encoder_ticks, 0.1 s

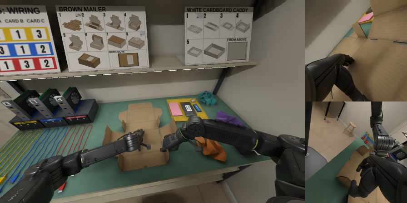R joints 48 62 -69 126 85 -55 -36, 352 -130 100, 0 0 -100, 0 100 0, 15, tips 14 20 91, 14 59 92, 5 36 62, -8 34 55, -18 34 49. L joints 48 27 -83 103 15 -69 68, 478 11 8, 3 0 -100, -97 25 -3, 81, tips 13 20 98, 17 -98 100, 3 -98 100, -11 -99 97, -24 -96 80. Torso joints 750. Base. Head -8 40. Camera 134 -13 629, 75 -11 -65, -14 -99 0
2591,2752,1260,3481,3020,1418,1636,15,14,20,91,14,59,92,5,36,62,-8,34,55,-18,34,49,2591,2352,1108,3216,2220,1266,2823,81,13,20,98,17,-98,100,3,-98,100,-11,-99,97,-24,-96,80,750,0,0,2048,1954,2507

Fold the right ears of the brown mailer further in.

2587,2750,1257,3473,3019,1421,1629,15,14,20,91,15,59,92,5,37,62,-9,34,55,-18,34,49,2582,2350,1104,3205,2205,1278,2831,81,18,6,102,18,-98,99,3,-88,103,-11,-99,97,-24,-96,79,749,0,0,2048,1954,2507
